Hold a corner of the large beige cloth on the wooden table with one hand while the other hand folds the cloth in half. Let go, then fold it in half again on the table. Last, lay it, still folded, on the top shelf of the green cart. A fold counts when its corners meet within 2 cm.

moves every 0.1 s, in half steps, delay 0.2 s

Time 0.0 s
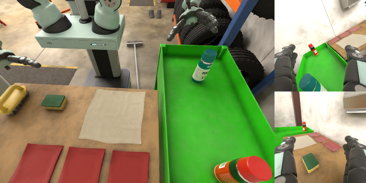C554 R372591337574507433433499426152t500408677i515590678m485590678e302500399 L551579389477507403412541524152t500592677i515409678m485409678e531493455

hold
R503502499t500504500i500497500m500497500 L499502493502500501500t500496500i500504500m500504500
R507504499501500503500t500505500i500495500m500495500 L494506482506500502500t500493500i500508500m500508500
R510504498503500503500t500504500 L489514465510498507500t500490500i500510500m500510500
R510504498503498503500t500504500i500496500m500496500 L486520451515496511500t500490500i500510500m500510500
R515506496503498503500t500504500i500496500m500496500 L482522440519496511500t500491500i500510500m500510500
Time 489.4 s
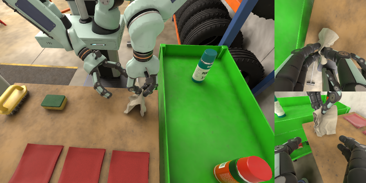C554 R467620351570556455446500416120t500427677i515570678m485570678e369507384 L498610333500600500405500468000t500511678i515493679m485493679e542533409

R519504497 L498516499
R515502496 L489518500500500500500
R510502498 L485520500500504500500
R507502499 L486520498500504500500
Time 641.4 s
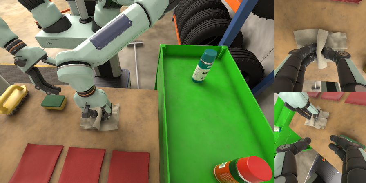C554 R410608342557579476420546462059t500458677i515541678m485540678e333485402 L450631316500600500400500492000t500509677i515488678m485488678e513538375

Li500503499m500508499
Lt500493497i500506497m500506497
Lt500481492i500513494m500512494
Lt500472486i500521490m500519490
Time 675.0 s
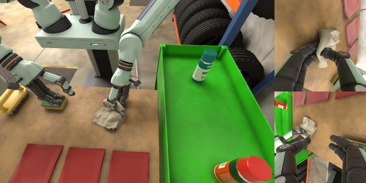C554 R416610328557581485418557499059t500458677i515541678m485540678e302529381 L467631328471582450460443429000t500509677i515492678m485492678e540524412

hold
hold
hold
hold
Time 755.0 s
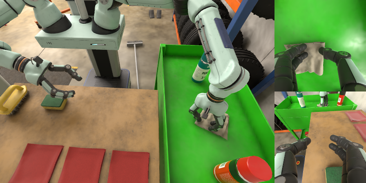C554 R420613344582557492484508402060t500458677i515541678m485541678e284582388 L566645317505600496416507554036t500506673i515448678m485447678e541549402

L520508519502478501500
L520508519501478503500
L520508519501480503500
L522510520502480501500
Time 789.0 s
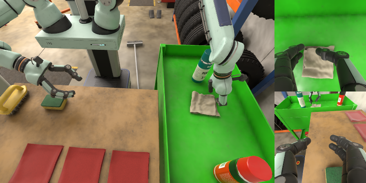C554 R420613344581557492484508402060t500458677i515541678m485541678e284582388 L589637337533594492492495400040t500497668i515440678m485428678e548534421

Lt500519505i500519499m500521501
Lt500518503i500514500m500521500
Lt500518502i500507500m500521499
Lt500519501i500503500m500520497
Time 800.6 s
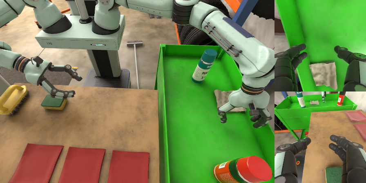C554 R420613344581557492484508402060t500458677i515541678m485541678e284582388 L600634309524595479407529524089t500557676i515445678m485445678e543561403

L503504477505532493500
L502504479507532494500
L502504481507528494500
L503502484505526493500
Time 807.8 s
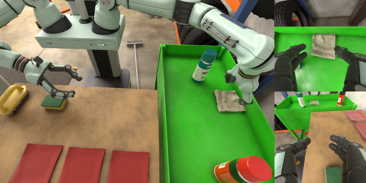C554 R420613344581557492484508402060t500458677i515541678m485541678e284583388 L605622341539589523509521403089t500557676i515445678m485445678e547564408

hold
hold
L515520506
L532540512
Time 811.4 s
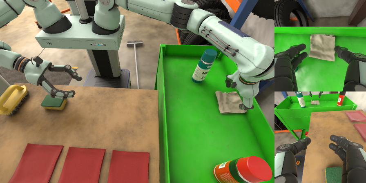C554 R420613344581557492484508402060t500458677i515541678m485541678e284583388 L606625338539589523509521403090t500557677i515445678m485445678e544567404

hold
L500500500500500500500
hold
hold
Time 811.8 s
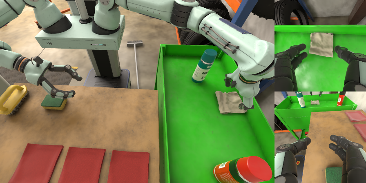C554 R420613344581557492484508402060t500458677i515541678m485541678e284583388 L604623336539589523509521403090t500557677i515445678m485445678e543565403

R500494500t500499500i500501500m500501500 L494490499498504499500t500502500i500497500m500498500
R500488500t500495500i500505500m500504500 L484474497496508500500t500505500i500494500m500494500
R499484502t500492500i500508500m500508500 L474452495493514501500t500509500i500491500m500491500
R500484500t500490500i500510500m500510500 L464434493490518502500t500510500i500490500m500489500e524468541
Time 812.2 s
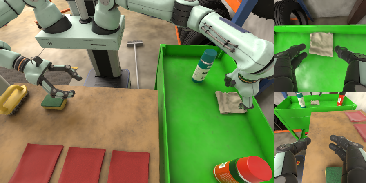C554 R420613344581557492484508402060t500458677i515541678m485541678e284582388 L603622336540589522508521402091t500558677i515444678m485444678e544564404

R500484500t500489500i500511500m500511500 L457424493488522503500t500511500i500489500m500489500e524466550
R500484500t500489500i500511500m500511500 L456420492488524503500t500511500i500489500m500489500e520464544
R499486502t500489500i500511500m500512500 L449426493489524504500t500512500i500489500m500489500e515462541
R500484500t500489500i500511500m500511500 L440430494491526505500t500509500i500491500m500491500e512464538
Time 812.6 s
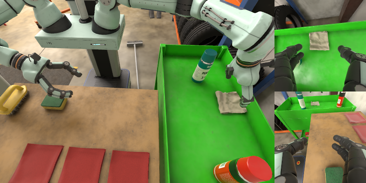C554 R420609344581557492484508402085t500445677i515553678m485553678e284580388 L595608334541591509493513401118t500571677i515431678m485431678e549558413

R498486499 L429440498493530506500m500494500e512474538
R500484500t500496499 L421446501495532507500t500502500e510474537
R500486500 L416450503496532505500e507474529
R500486500 L414452502496532505500e505478524
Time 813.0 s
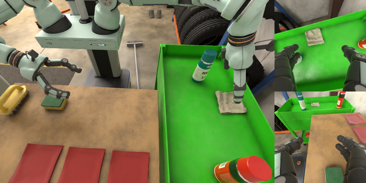C554 R420606344581557492484508402108t500434677i515564679m485564679e283577387 L583595333540592496476507403138t500581677i515421678m485420678e552551422

R500484500 L419456502495532507500e504480521
R500484500 L425458503497530507500e502482516
R500486500 L443468502498522506500
R500486500 L461480501498514504500
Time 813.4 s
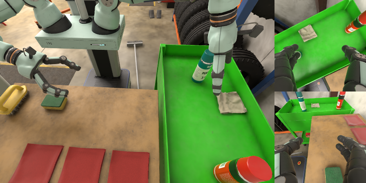C554 R420603344581557492484508402110t500433676i515565679m485565678e283575387 L566585333536592484453502412140t500582677i515420678m485419678e553547428

L482492501
L496496500
R500500500
hold
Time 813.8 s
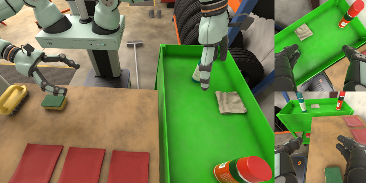C554 R420601344581557492484508402110t500433676i515565679m485565678e283573387 L557580333531592479444500417140t500582677i515420678m485419678e553544430

hold
hold
hold
hold
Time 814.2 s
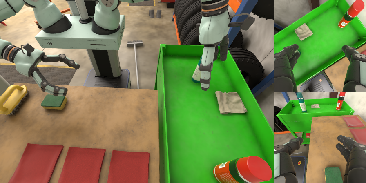C554 R420601344581557492484508402110t500433676i515565679m485565678e283573387 L557580333531593479444500417140t500582677i515420678m485419678e553544430

hold
hold
hold
hold
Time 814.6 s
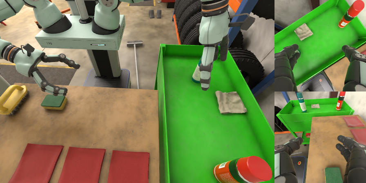C554 R420601344581557492484508402110t500433676i515565679m485565678e283573387 L557580333531593479444500417140t500582677i515420678m485419678e553544430

hold
hold
hold
hold
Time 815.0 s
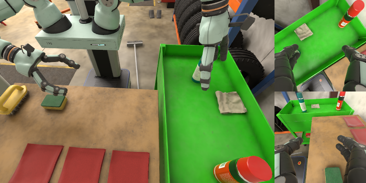C554 R420601344581557492484508402110t500433676i515565679m485565678e283573387 L557580333531593479444500417140t500582677i515420678m485419678e553544430

hold
hold
hold
hold
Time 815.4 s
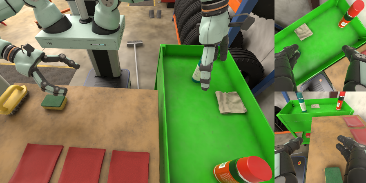C554 R420601344581557492484508402110t500433676i515565679m485565678e283573387 L557580333531593479444500417140t500582677i515420678m485419678e553544430

done
